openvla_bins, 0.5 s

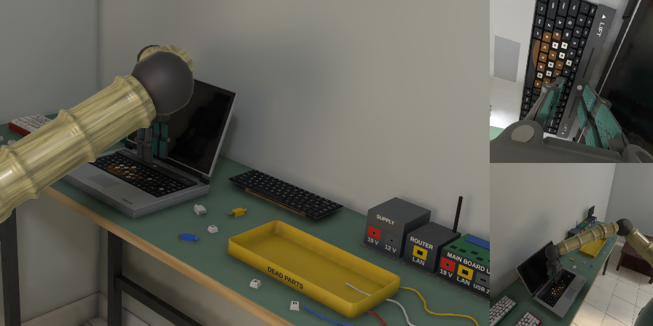R -235 -30 1950, -6 93 36, 69 -22 69, 36. Camera 779, 7 -93 -37

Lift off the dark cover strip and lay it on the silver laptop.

131 143 147 126 128 128 82
